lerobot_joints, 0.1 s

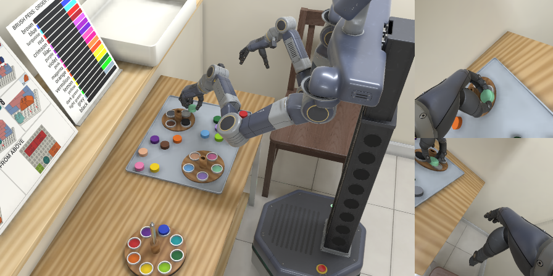R joints 6 12 33 119 16 -100 -33, 402 -342 118, 0 0 -100, 100 0 0, 96, tips 15 -12 123, 21 106 124, 4 106 125, -13 107 122, -28 104 102. L joints 3 59 -75 66 24 -68 60, 590 -50 59, 1 0 -100, -100 10 -1, 28, tips 15 -26 124, 24 -68 125, 7 -69 124, -9 -41 57, -21 -40 53. Torso joints 556. Base. Camera 63 1384 1357, 22 -68 -70, -95 -31 0
{"right_j1.pos": 5.8, "right_j2.pos": 12.5, "right_j3.pos": 32.9, "right_j4.pos": 119.2, "right_j5.pos": 16.4, "right_j6.pos": -99.8, "right_j7.pos": -32.7, "right_grip.pos": 100, "right_thumb_x.pos": 15.0, "right_thumb_y.pos": -12.0, "right_thumb_z.pos": 123.1, "right_index_x.pos": 21.1, "right_index_y.pos": 105.6, "right_index_z.pos": 124.2, "right_middle_x.pos": 4.0, "right_middle_y.pos": 106.3, "right_middle_z.pos": 125.3, "right_ring_x.pos": -12.5, "right_ring_y.pos": 106.7, "right_ring_z.pos": 121.6, "right_little_x.pos": -28.1, "right_little_y.pos": 104.4, "right_little_z.pos": 102.2, "left_j1.pos": 3.2, "left_j2.pos": 59.2, "left_j3.pos": -75.5, "left_j4.pos": 66.1, "left_j5.pos": 24.4, "left_j6.pos": -68.0, "left_j7.pos": 60.1, "left_grip.pos": 29, "left_thumb_x.pos": 15.2, "left_thumb_y.pos": -25.9, "left_thumb_z.pos": 123.7, "left_index_x.pos": 23.8, "left_index_y.pos": -68.0, "left_index_z.pos": 125.0, "left_middle_x.pos": 6.6, "left_middle_y.pos": -68.9, "left_middle_z.pos": 124.5, "left_ring_x.pos": -9.3, "left_ring_y.pos": -40.6, "left_ring_z.pos": 57.5, "left_little_x.pos": -21.2, "left_little_y.pos": -40.5, "left_little_z.pos": 52.7, "t1.pos": 556.3, "forward.pos": 0.0, "left.pos": 0.0, "turn_left.pos": 0.0}

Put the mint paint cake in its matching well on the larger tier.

{"right_j1.pos": 5.8, "right_j2.pos": 12.4, "right_j3.pos": 32.9, "right_j4.pos": 119.2, "right_j5.pos": 16.4, "right_j6.pos": -99.7, "right_j7.pos": -32.7, "right_grip.pos": 100, "right_thumb_x.pos": 14.9, "right_thumb_y.pos": -12.0, "right_thumb_z.pos": 123.1, "right_index_x.pos": 21.1, "right_index_y.pos": 105.6, "right_index_z.pos": 124.3, "right_middle_x.pos": 3.9, "right_middle_y.pos": 106.3, "right_middle_z.pos": 125.3, "right_ring_x.pos": -12.6, "right_ring_y.pos": 106.7, "right_ring_z.pos": 121.6, "right_little_x.pos": -28.2, "right_little_y.pos": 104.3, "right_little_z.pos": 102.2, "left_j1.pos": 17.8, "left_j2.pos": 55.6, "left_j3.pos": -80.6, "left_j4.pos": 80.4, "left_j5.pos": 27.1, "left_j6.pos": -66.8, "left_j7.pos": 50.2, "left_grip.pos": 13, "left_thumb_x.pos": 15.8, "left_thumb_y.pos": -35.3, "left_thumb_z.pos": 121.4, "left_index_x.pos": 23.4, "left_index_y.pos": -63.0, "left_index_z.pos": 123.4, "left_middle_x.pos": 6.4, "left_middle_y.pos": -64.6, "left_middle_z.pos": 123.1, "left_ring_x.pos": -9.9, "left_ring_y.pos": -41.2, "left_ring_z.pos": 56.8, "left_little_x.pos": -21.2, "left_little_y.pos": -41.4, "left_little_z.pos": 50.9, "t1.pos": 556.6, "forward.pos": 0.0, "left.pos": -0.1, "turn_left.pos": 0.0}
